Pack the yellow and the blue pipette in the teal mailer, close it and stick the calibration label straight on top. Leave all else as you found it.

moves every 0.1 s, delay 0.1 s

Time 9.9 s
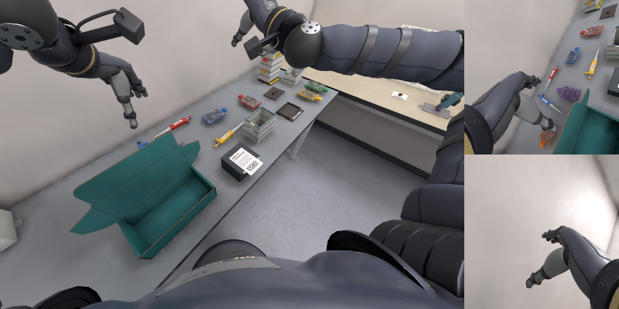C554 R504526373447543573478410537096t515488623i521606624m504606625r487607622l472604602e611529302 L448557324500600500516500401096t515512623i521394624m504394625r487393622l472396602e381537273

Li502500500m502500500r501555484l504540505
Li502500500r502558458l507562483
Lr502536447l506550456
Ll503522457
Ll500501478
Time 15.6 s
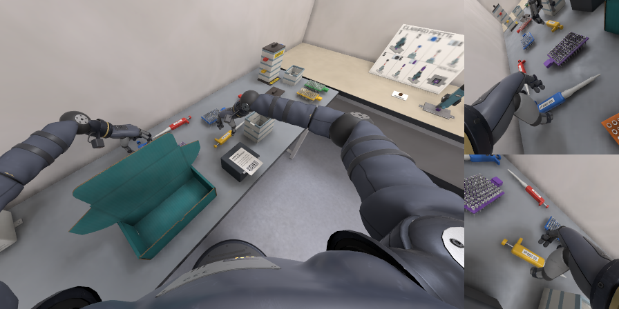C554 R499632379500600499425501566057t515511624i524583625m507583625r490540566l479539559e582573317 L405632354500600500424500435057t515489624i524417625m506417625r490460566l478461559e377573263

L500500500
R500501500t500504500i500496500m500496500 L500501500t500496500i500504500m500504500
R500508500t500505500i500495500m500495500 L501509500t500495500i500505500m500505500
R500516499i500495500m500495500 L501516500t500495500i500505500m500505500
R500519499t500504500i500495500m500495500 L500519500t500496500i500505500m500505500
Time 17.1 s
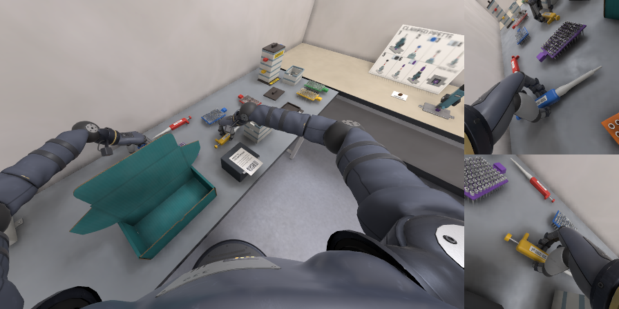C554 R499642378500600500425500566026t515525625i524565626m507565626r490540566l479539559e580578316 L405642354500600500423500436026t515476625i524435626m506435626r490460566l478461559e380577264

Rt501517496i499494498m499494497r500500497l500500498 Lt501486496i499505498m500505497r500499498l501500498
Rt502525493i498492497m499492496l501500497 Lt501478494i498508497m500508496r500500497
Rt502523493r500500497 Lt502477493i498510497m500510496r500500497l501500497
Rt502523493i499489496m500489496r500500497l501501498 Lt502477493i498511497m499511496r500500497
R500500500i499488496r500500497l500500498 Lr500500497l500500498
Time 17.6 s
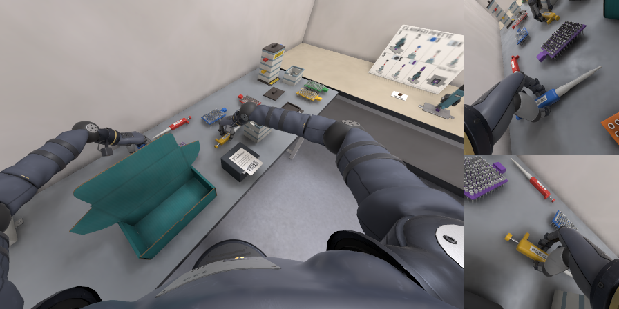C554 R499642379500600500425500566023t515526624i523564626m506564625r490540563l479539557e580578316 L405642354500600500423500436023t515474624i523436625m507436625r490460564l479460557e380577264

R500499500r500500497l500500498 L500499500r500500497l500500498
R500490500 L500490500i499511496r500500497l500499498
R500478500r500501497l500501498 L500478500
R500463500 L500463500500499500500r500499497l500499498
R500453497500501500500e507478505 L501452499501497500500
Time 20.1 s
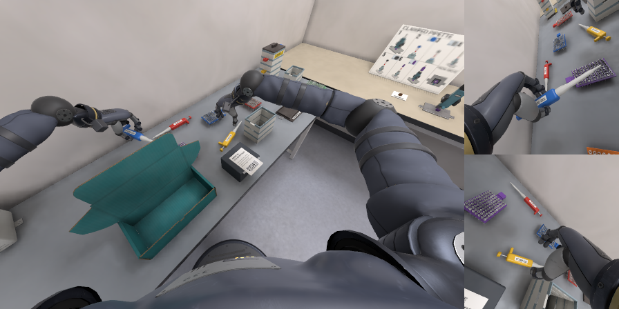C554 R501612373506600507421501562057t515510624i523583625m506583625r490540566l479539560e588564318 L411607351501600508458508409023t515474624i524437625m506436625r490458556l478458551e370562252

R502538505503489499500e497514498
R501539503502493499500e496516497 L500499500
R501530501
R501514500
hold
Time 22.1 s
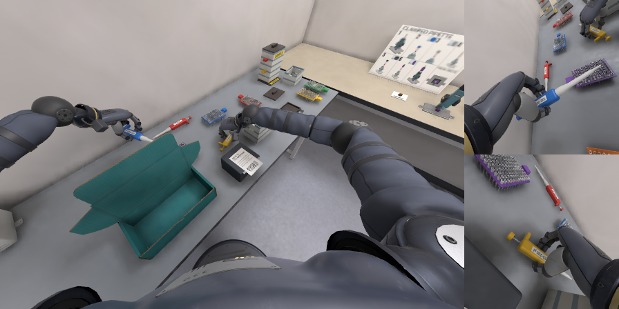C554 R501642376506599513412499547029t516523624i524569626m506567625r490540566l479539560e584577315 L411607351501600508458508409023t515474624i524437625m506436625r490458556l478458551e370562252

R502503499t499505500i500493500m500495500
Rt500499500i500493500m500501500 Lt501478494r499499500
Rt500506499i500496499m500498499
Rt501515496i499493497m500494497r500501498l500501498
Rt502523493i498490496m500490496r500500497l501500497
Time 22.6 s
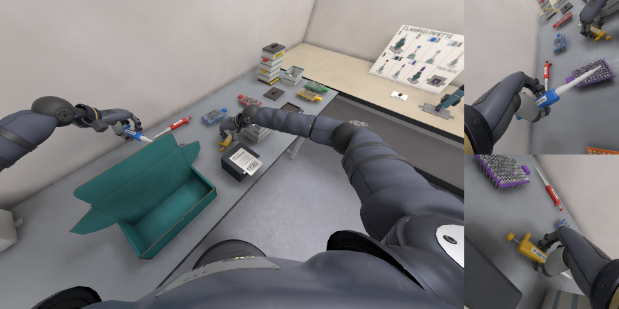C554 R501642376506599513412499547025t515525625i524564626m506565625r490540566l479539560e584577315 L411607351501600508458508409023t515474625i524437625m506437625r490457556l478458551e370562252

Rt502523493i498488496m500489496r500500497l501500497
R502501500r500500497l501500497 L500498500
R502492500m499489496r500500497 L500488500
R501480500t502522493r500500497l500500498 L501476500
R500462500r500501497l500500498 L501470500
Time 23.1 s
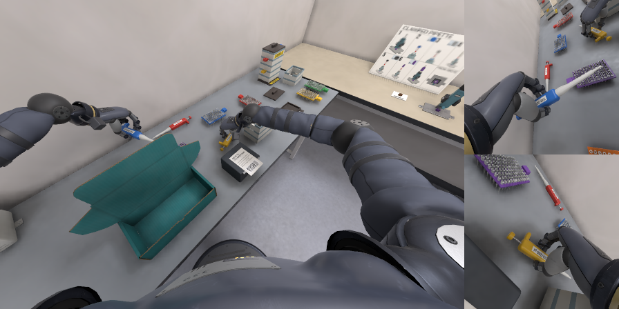C554 R502640375507599512412500547023t515526624i524564626m507564625r490540561l479539555e585577315 L411604351501600508458508409023t515474625i524437625m506437625r489457556l478458551e370561252

R500450497500501500500e508475505 L500473499
R498446494499507499500r500501497l500501498e505472506 L500483499
R497448490498512499500e503474505
R496453487498516499500
R496457486498518498500r500501499l500501499
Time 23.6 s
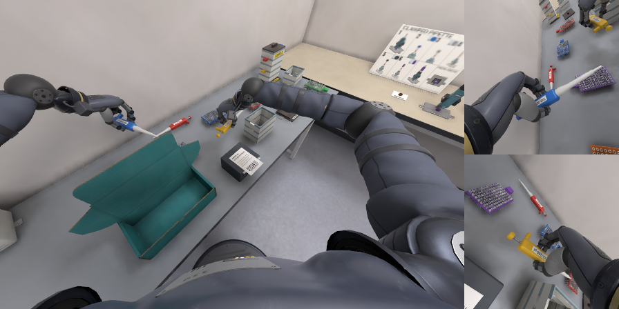C554 R501613372509599510419501558023t515527624i524564626m506564625r490541557l478540552e588564317 L411594351501600508458508409023t515474625i524437625m506437625r489457556l478458551e370558253

R496460485497518498500
R496460485497519499500
R496460486498519499500
R495461486498518498500e485475506
R495461485497518498500e483472505
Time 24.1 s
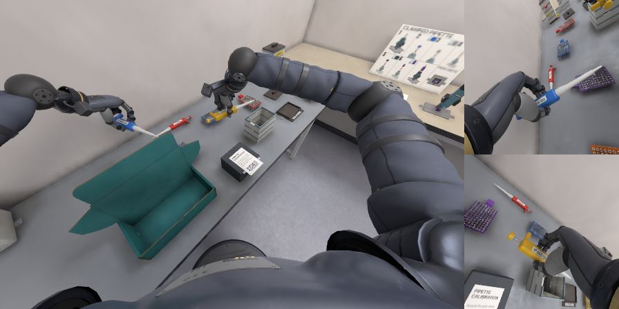C554 R499591364513599502444506583023t515527624i524564626m506564625r490542556l478541552e584554320 L411595351501600508458508409023t515474625i524437625m506437625r489457556l478458551e369558253

R496461485497518498500
R497461485498519498500
R496460486498519498500
R496460485497518498500
R496463486497517499500e481470498
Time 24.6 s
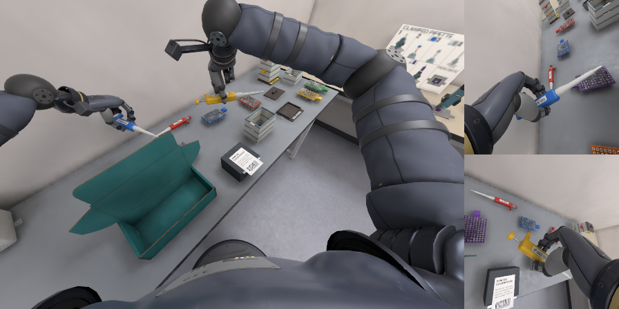C554 R497570356515599492477511597023t515527624i524564626m506564625r490542556l478541552e574539322 L411594351501600508458508409023t515474625i524437625m506437625r489457556l478458551e369558253

R498478491499510499500e489477497
R500493497500503499500
R501500500
hold
hold
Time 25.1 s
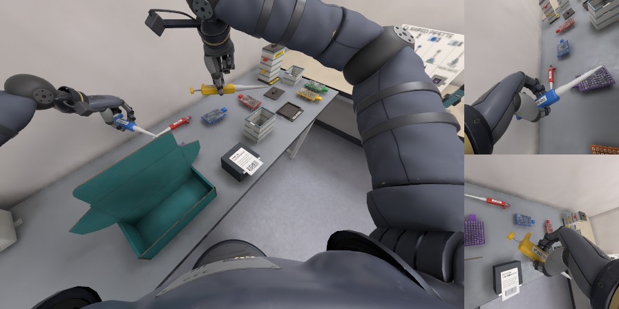C554 R496562353515598489489513599023t515527624i524564626m506564625r490542556l478541552e569531321 L411594351501600508458508409023t515474625i524437625m506437625r489457556l478458551e369558253

B500500506
B499500517
B499500531
R498499499 B498500542
L498499498 B498500552
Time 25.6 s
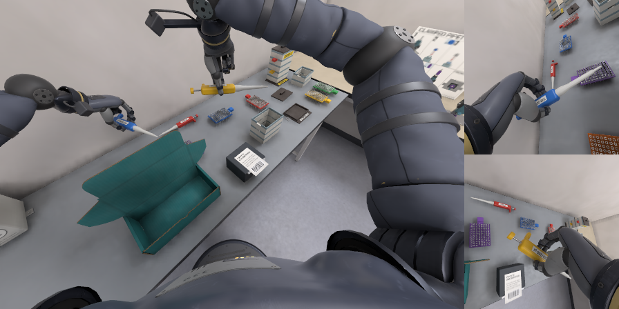C554 R496562353515598489489513599023t515527624i524564626m506564625r490542556l478541552e570531320 L411594351501600508458507409023t515474625i524437625m506437625r489457556l478458551e370558255

R498499499 L498499498t502477493i498511497 B497500561
B497500568
B497500572
L500500499500499500500 B497500575
B497500576
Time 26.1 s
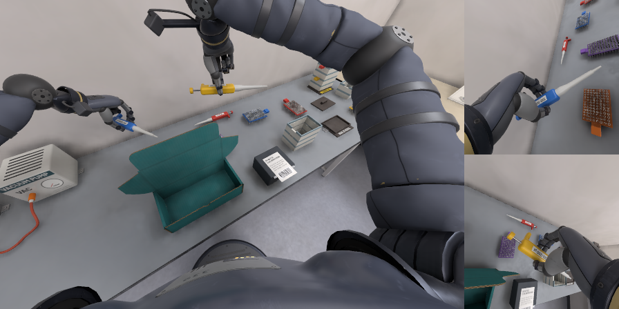C554 R495562353515598489489513599023t515527624i524564626m506564625r490542556l478541552e572531320 L410594351501600508459508409023t515474625i523437625m506437625r489457556l478458551e371558256

B497500575
R500499499 B497500572
B497500567
B497500560
L501499500 B497500551
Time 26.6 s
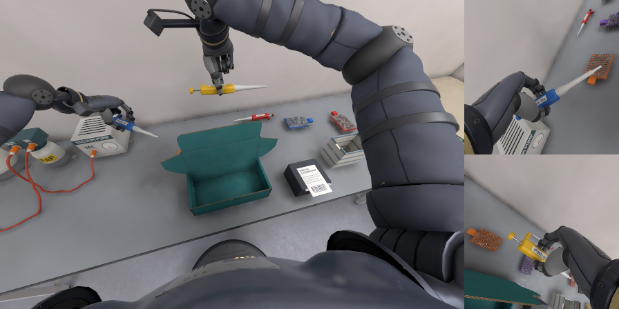C554 R495562353516598489489513599023t515527624i524564626m506564625r490542556l478541552e571531320 L410595351501600508459508409023t515474625i523437625m506437625r489457556l478458551e370558256

R502500500 B498500541
B499500529
L502499501 B500500517
R503500501 L503499502500501501500 B498500506
B490500500
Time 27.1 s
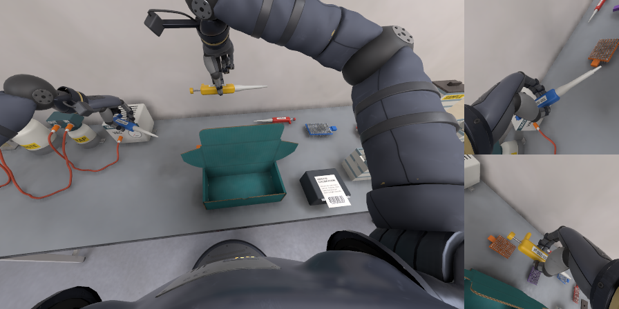C554 R496562353516598489489513599023t515527624i524564626m506564625r490542556l478541552e569531322 L411594351501600508459508409023t515474625i523437625m506437625r489457556l478458551e370558253

B476500499
B463500499
B452500500
B444500500
B441500500
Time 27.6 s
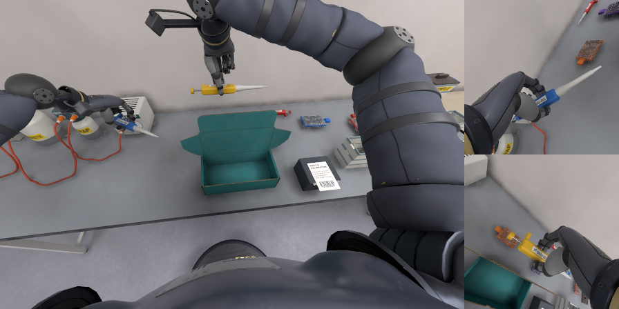C554 R496562353515598489489513599023t515527624i524564626m506564625r490542556l478541552e569531324 L411594351500600508458507409023t515474625i523437625m506437625r489457556l478458551e369558256

R500500500t503522493r499501499l500501499 B443500500
B448500500
B456500500
B468500500
B482500500
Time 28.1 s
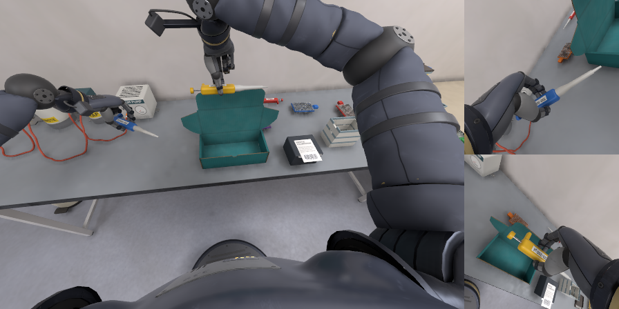C554 R496562353515598489489513599023t516527624i524564626m506564625r489543556l478542551e569531324 L411594351500600508458508409023t515474625i523437625m506437625r489457556l478458551e369558256

hold
hold
hold
hold
hold
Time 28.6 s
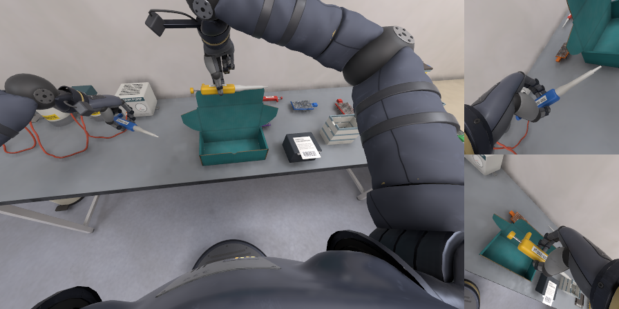C554 R496562353516598489489513599023t516527624i524564626m506564625r489543556l478542551e569531321 L411595351500600508458507409023t515474625i523437625m506437625r489457556l478458551e370558252

hold
hold
hold
hold
hold
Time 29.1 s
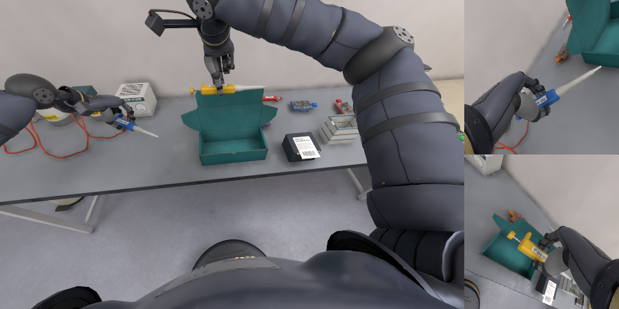C554 R496562353515598489489513599023t516527624i524564626m506564625r489543556l478542551e569531321 L411594351500600508458507409023t515474625i523437625m506437625r489457556l478458551e370558253

R501519499 L504508498501493500500
R501539500 L507517497503485499500
R501547500 L509521497503482498500
R501545500 L509520497503483498500
R501545499e503522502 L509520496504483499500
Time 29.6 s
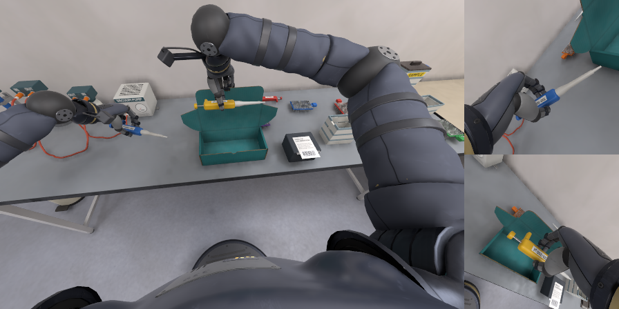C554 R496578352515598489489513599023t516527624i524564626m506564625r489543556l478542551e571538322 L414602350500599511478511403023t515474625i523437625m506437625r489457556l478458551e369560251

R500545499499501500500e504521501 L509520495504483499500
R501545499e502522501 L509520496503483498500
R501546500e502523500 L509519497503484498500e501506503
R501545500e502522499 L506510499502489499500e503508505
R501542500e501521499 L502503499
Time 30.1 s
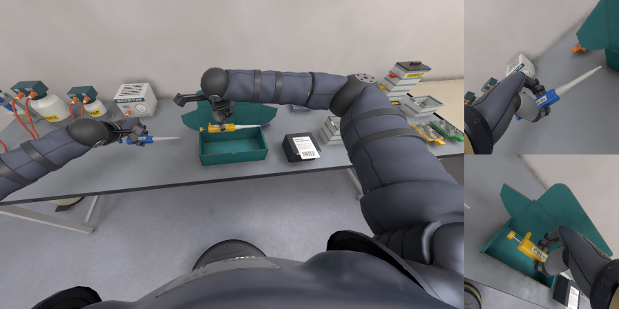C554 R496603352516598488490514598023t516527624i524564626m506564625r489543556l478542551e572551323 L418612348499598517508517402023t515474625i523437625m506437625r489457556l478458551e370565252

R500525500
R500508499
hold
L500499500
hold
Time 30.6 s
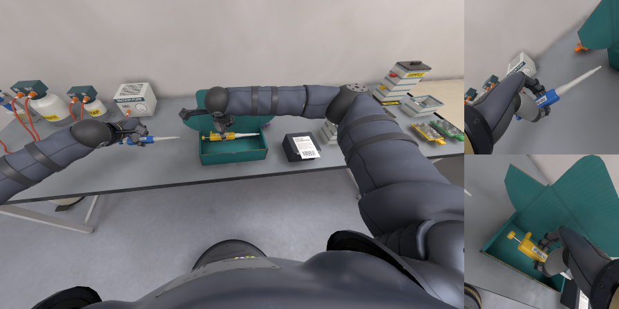C554 R496612352515598488490514599023t516527624i524564626m506564625r489543556l478542551e572557323 L418612348498598517510517402023t515474625i523437625m506437625r489457556l478458551e371567252

hold
R500516499498500500500t501522493
R500534498496500500500
R500541497495500500500
R501539497495500499500
R501536497496500499500e495514498
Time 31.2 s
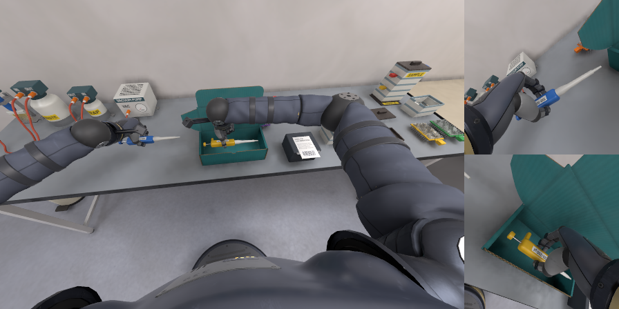C554 R496624351516597483490519598023t515527624i524564626m506564625r489543556l478542551e572563322 L418612348498599517510517402023t515474625i523437625m506437625r489457556l478458551e371567252

R500532498496500500500
R500525499497500500500
R500517499498500500500
R500508500
hold
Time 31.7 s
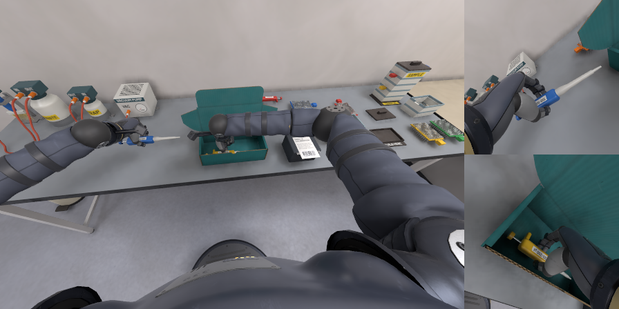C554 R497640350516596476490526596023t515527624i524564626m506564625r489543556l478542551e569570321 L418612348498599517510517402023t515474625i523437625m506437625r489457556l478458551e371567252

hold
hold
R501502499t501517496i499492498m500492497
Rt500506499i500497499m500497499
Rt500499500i500501500m500501500
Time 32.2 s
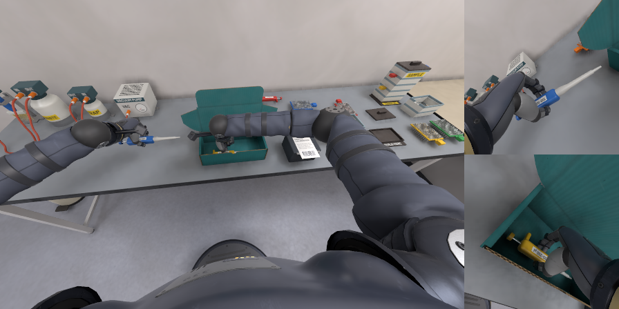C554 R496640351516596477490525596023t515525625i523563625m506564625r489543556l478542551e569571321 L418612348498598517510517402023t515474625i523437625m506437625r489457556l478458551e371567253

Rt500499500i500503500m500502500
Rt500498499i500504500m500504500
Rt500497499i500506500m500505500
Ri500506501
Ri500506501
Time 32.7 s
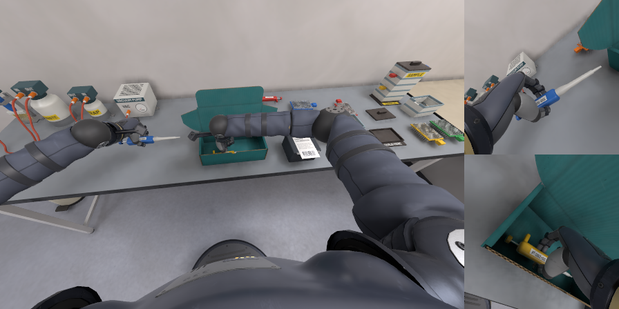C554 R496640351516596476490525596031t514521624i523564624m506569625r489543556l478542551e569571321 L418612348498598517510517402023t515474625i523437625m506437625r489457556l478458551e371567253

Ri500507502
Rt501501501i501508502
R501499500i501509502
R501488501501500500500
R501474502503500500500t500501500i501508502
R500460502505500500500i500501500r500499502l500499501
R501453501506500501500t500501500i500498499m500501500r500498506l501498505e505475504 L504499500
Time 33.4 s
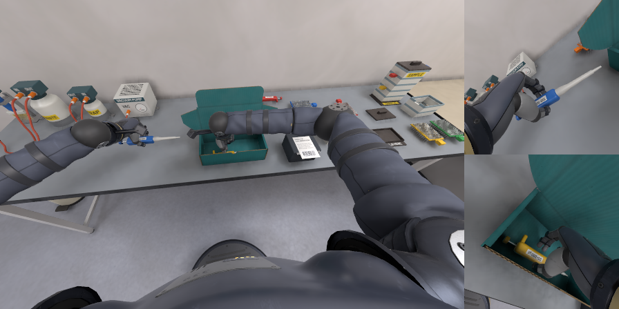C554 R497635351516596478490523597035t515521625i524573626m506570625r489543556l478542551e571568321 L418612348498599517510517402023t515474625i523437625m506437625r489457556l478458551e371567252

R507452503506501502500t500501500i500497499r500499505l501499504 L521499502
R516455506505502504500t500501500r500499503l501498504 L541500504
R531467509502503508500t500501500r500500502l501498503 L551500506
R544480511500504510500r500500502l501499503 L552499506
R551488511499504511500r500500502e557497478 L551499505e525508536
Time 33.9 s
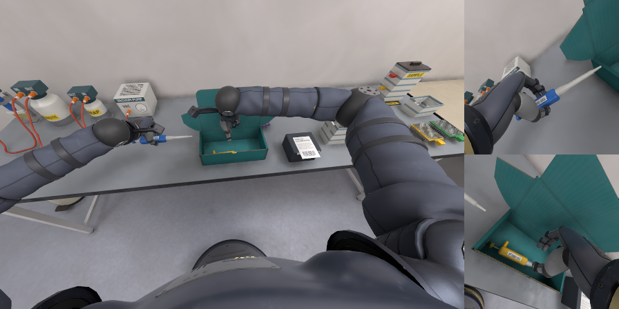C554 R504611354509599487491513599033t515522625i524571626m506571625r490541562l478539556e582558321 L433612350498598517510517402023t515474625i523437625m506437625r489457556l478458551e377571262

R551492511499504512500r500500502e557499472 L550499505
R551494511499505513500r500500502l500500501e553500468 L549499506
R551495511499505512500r500500502l500500501 L550500506
R551495512499505512500 L550500506
R551494511499505512500r500499501 L550500505
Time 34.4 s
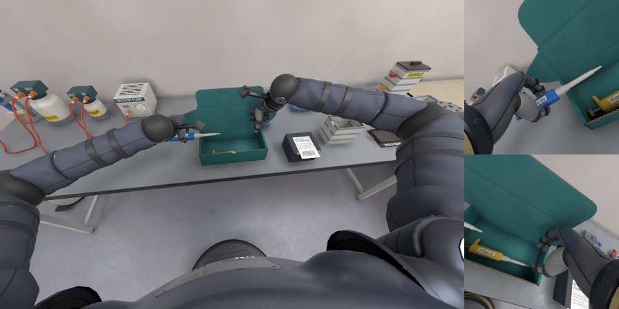C554 R530607360485598486497513599033t515523625i524571626m506571625r490541565l479539559e611557304 L460612353498599517510517402023t515474625i523437625m506437625r489457556l478458551e393576281

R552495511499505512500 L549500505e539504527
R550494512499504512500 L549500505501500500500e541501525
R543495519499504511500 L549501506e542501522
R532496527499504509500 L547505506501500500500
R514498533499502506500 L537516508503500500500
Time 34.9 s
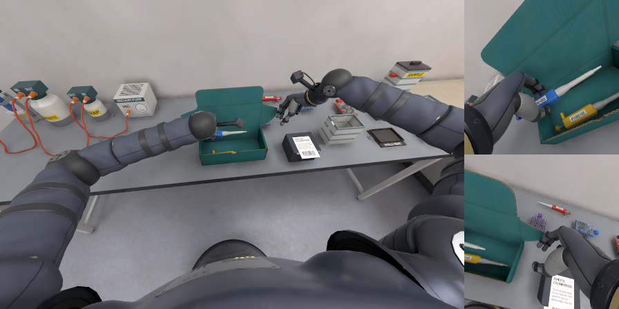C554 R556603367462592487502515599033t515523625i524571626m506571625r490540566l479539559e626556287 L488613355498598518510518402023t515474625i523437625m506437625r489457556l478458551e415578295

R498499533 L526528508504501500500
R493500521 L512536507506501500500
L502539507507500501500e506518493
L499537505506500501500e504516493
L500533504506500500500e503515493
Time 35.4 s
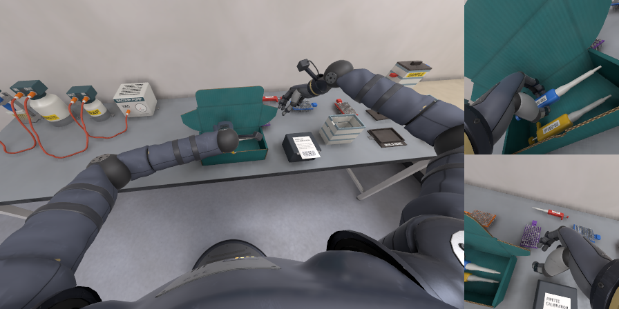C554 R559603379457589487503516599033t515523625i524571626m506571625r490540566l479539559e622558292 L500628359497597526510526404023t515474625i523437625m506437625r489457556l478458551e427586295

R500500500 L500526503505500500500
L499518501503500500500
L499509500
hold
hold
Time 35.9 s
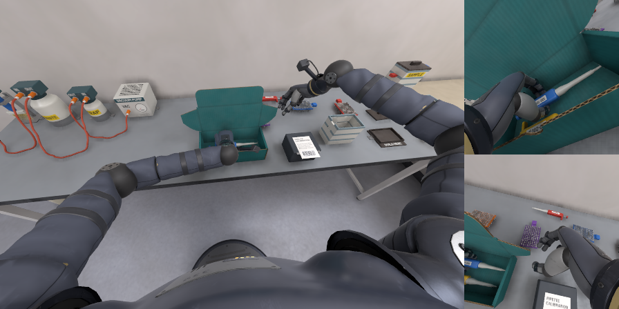C554 R559603379457590487503516599033t515523625i524571626m506571625r490540566l479539559e622558293 L500639362497594533509533406022t515473624i523436626m506436626r489457556l478458551e429592293

Lt501479494m500512495
hold
hold
Lt501489497i500506498m500506497
Lt500499500i500500501m499500500
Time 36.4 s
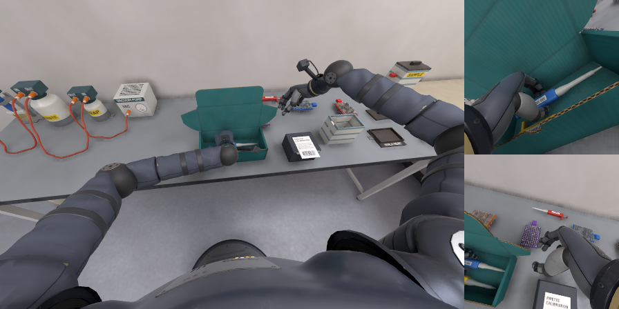C554 R559603379457590487503516599033t515523625i524571626m506571625r490540566l479539559e622558293 L500639362497594533509533406022t514473624i523436626m506436626r489457556l478458551e429592293

Lt500502500i500499500m500499500
Lt500503500i499498500m500498500
Lt500505500i499497499m500498499
Lt500506500i500496499m500496499r500501502l500501501
Lt501507501r500500504l501503503
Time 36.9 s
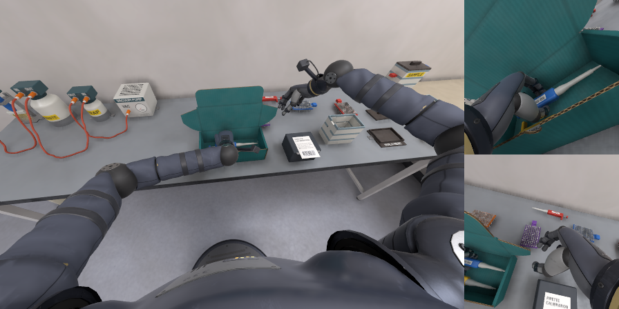C554 R559603379457590487503516599033t515523625i524571626m506571625r490540566l479539559e622558293 L500639362497594533509533406027t514473624i523432626m506432626r489457556l478458551e429592293

Lr500501504l500501504
L499503499t501508502m500501500l500501503
Li500501500r501503504l501501505
L499496498498500500500t501509502r501502504
L500484497496500500500t501510501l501500504
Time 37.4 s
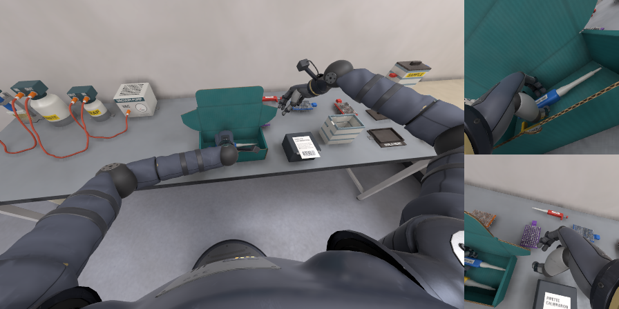C554 R559603379457590487503516599033t515523625i524571626m506571625r490540566l479539559e622558293 L500639362497594533509533406030t515474624i523429625m506429625r490459561l478461556e429592293

L500469497495500500500t500505500r500500502e496484507
L500458494494500499500t500497499e495478510
L497453493493499498500t500494500r499500501e493478509
L492453492492499497500e490479507
L481459493491499495500
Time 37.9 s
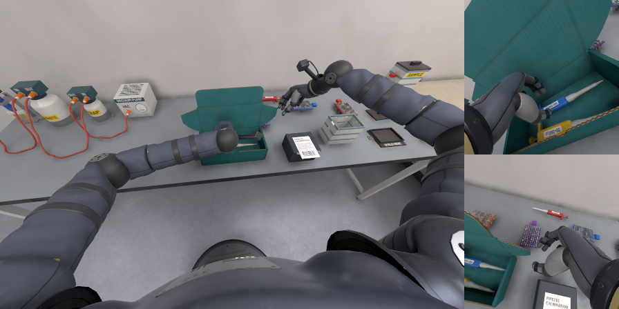C554 R559603379457590487503516599033t515523625i524571626m506571625r490540566l479539559e622558293 L499623359498597523510523403035t516479625i523430625m506430625r490460565l479461560e426584297

L466471495492498491500
L455481497493497488500
L450489497493497488500e454498477
L449492498493497487500e455497473
L449493498494497487500e458498470
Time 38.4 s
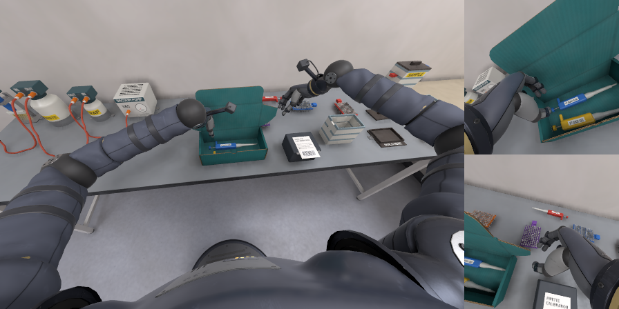C554 R559603379457590487503516599033t515523625i524571626m506571625r490540566l479539559e622558293 L482608356514599509517507402032t516477625i523430625m506430625r490460565l479461560e408579291

L449493498494496487500e462498469
L449494498494496488500e467497470
L453494503494497488500e474495475
L458494513495497489500
L471496523496498492500
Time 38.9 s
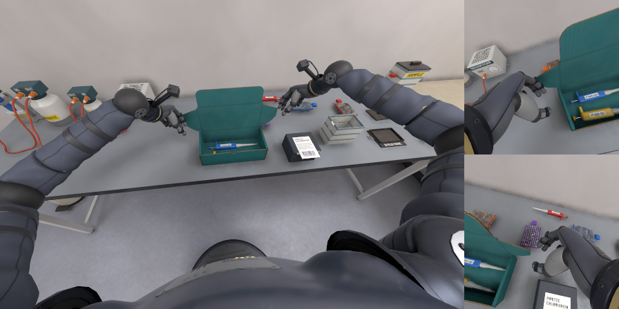C554 R559603379457590487503516599033t515523625i524571626m506571625r490540566l479539559e622558293 L455604356537593499523490403032t516477625i523430625m506430625r490460565l479461560e388577275

L488499532498499496500
L500499528
L502500514
hold
hold
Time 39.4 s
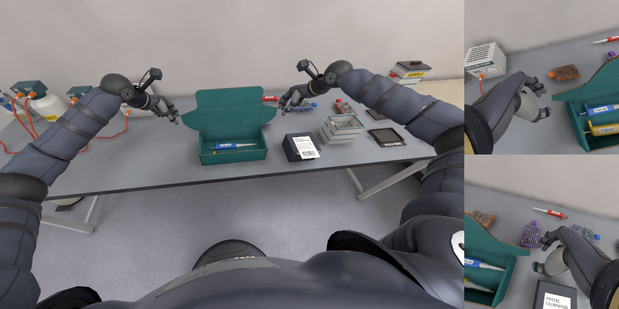C554 R559603379457590487503516599033t515523625i524571626m506571625r490540566l479539559e622558292 L448603367544590496523485404032t516477625i523430625m506430625r490460565l479461560e390576278

hold
L500500500
R499500500t500505500i500495500m500496500 L502500501t499495500i500504500m500504500
R491500498t500506500i500494500m500495500 L509500501t499494500i500505500m500505500
R482499497t500506500i500494500m500495500 L517500502t500494500i500505500m500505500
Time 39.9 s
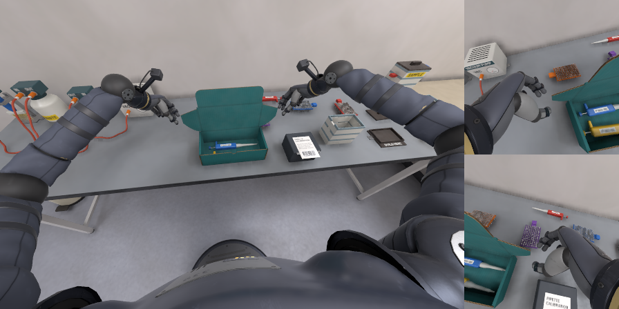C554 R559603379457590487503516599031t515524625i524570626m506570625r490540566l479539559e622558293 L448603368544590497524485404030t515476625i523431625m506431625r490460565l479461560e390576279

R478500497t500505500i500494500m500495500e493497509 L521499502t500494500i500505500m500505500
R479500498t500505500i500494500m500495500 L520499502t500494500i500505500m500505500
R487500499t500505500i500494500m500495500 L512500502t500494500i500505500m500505500
Rt500505500i500494500m500495500 L504500501t500494500i500505500m500505500
Rt499505500i500494500m500495500 Lt500494500i500505500m500506500
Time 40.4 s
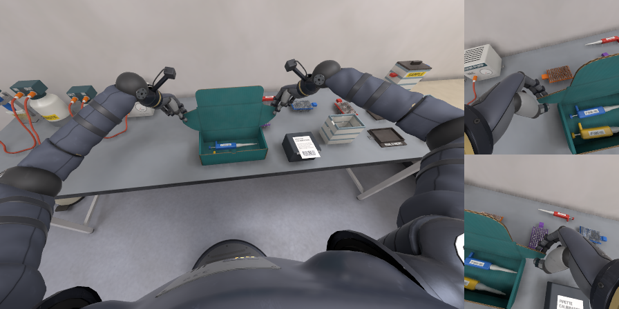C554 R549602378458590487503516599013t516533625i524560626m506561625r490540566l479539559e619557296 L457602369544590497524485404012t515466625i523439625m506439626r490460565l479461560e395576283

Rt499505500i500493500m500495500 Lt500494500i500505500m500506500
Rt500506500m500494500 Lt500494500i500506500m500506500
R500500498500502500500t500506500m500494500 L500499498499499500500t500497499i500506500m500500499
R500500493500508500500t500504499i499496499m500498499 L502500493500493500500t500494498i500501499m500503498
R500501487500514500500t501509496i498494498m499497497r500501498l500501499 L503500487500486500500t501489496i499502498m500506497r500499498l500500498
